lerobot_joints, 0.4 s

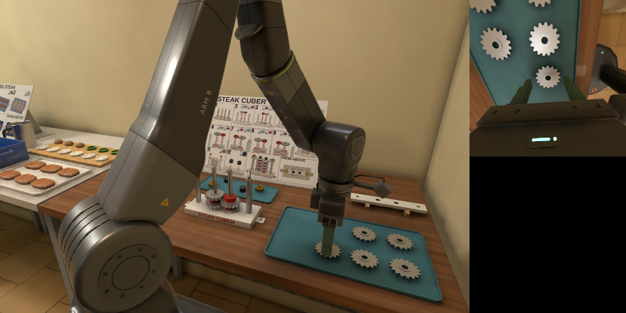R joints 28 37 102 0 41 -118, 398 -253 41, 0 0 -100, -100 -1 0, 66. Torso joints 414. Base. Camera -153 -271 443, 85 37 -37, 40 -92 -1
{"j1.pos": 27.8, "j2.pos": 36.6, "j3.pos": 102.4, "j4.pos": -0.4, "j5.pos": 40.8, "j6.pos": -118.2, "grip.pos": 60, "t1.pos": 414.3, "forward.pos": 0.0, "left.pos": 0.0, "turn_left.pos": 0.0}

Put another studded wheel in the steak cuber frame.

{"j1.pos": 27.8, "j2.pos": 39.3, "j3.pos": 102.9, "j4.pos": -0.4, "j5.pos": 37.6, "j6.pos": -118.2, "grip.pos": 60, "t1.pos": 414.3, "forward.pos": 0.0, "left.pos": 0.0, "turn_left.pos": 0.0}
